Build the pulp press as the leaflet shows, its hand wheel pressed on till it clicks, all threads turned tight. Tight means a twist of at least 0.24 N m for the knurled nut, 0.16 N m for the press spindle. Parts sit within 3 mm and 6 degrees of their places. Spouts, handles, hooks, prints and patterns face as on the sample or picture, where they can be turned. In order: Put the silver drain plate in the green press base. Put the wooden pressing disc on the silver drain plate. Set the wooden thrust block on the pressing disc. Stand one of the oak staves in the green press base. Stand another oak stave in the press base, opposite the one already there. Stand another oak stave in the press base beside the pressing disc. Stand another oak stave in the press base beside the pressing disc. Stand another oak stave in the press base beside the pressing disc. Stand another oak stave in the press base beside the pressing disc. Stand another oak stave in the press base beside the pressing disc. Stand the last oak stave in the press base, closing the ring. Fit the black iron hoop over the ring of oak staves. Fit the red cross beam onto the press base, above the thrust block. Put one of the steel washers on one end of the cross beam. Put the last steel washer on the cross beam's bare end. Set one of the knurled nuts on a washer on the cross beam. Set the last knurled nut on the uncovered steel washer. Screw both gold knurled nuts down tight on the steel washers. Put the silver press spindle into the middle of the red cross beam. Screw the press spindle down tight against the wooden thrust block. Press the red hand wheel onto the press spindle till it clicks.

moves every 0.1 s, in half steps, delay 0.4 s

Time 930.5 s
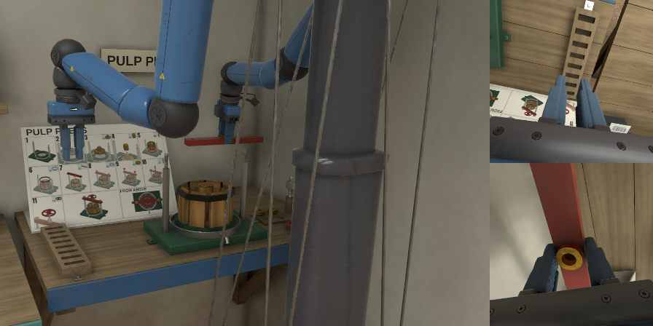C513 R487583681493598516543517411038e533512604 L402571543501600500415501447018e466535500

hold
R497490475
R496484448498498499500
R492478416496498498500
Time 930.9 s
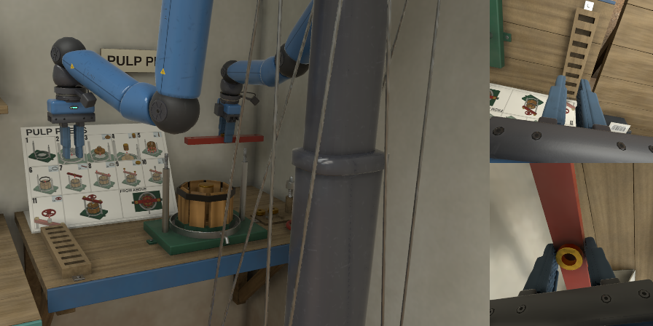C513 R487583681492598516543518411038e533511604 L402571543501600500415500447018e466534500

R490472394494498498500
R488470378494498498500
R488468374494498498500
R488470374492496499500
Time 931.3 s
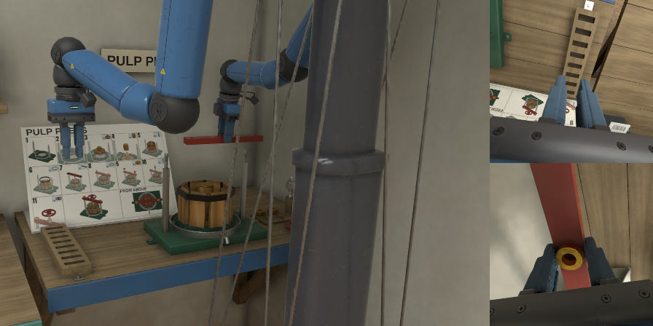C513 R487582676493599515543517411038e534515600 L402571543501600500415500447018e466534500

R487470375492496499500
R487470375494498498500
R488472374494498498500
R488474374493496497500
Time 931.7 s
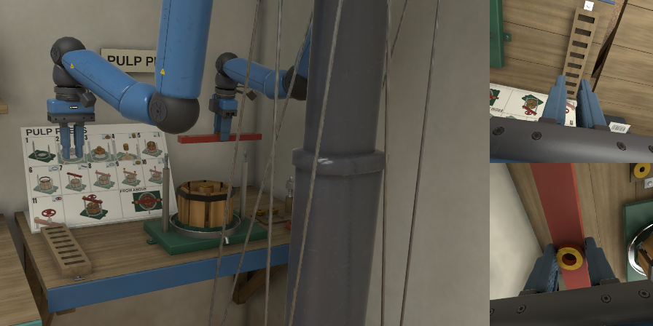C513 R484576651494599512545513412037e539525583 L402571543501600500415500447018e466534500

R488474374493496497500
R488482374493498497500
R487494382493498497500
R490504409493498495500
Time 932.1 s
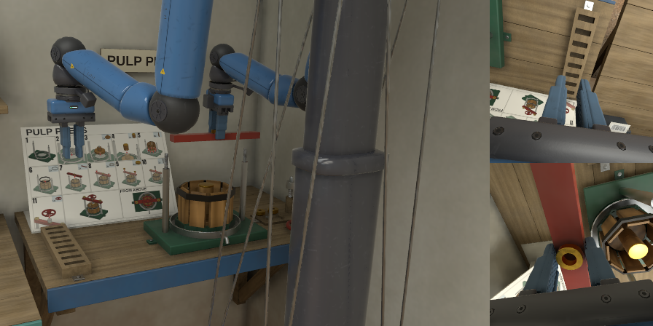C513 R482570624495600507547509412037e544530570 L402571543501600500415500447018e466534500

R493512439495498496500
R495510470
R499502491
R500496500498500499500
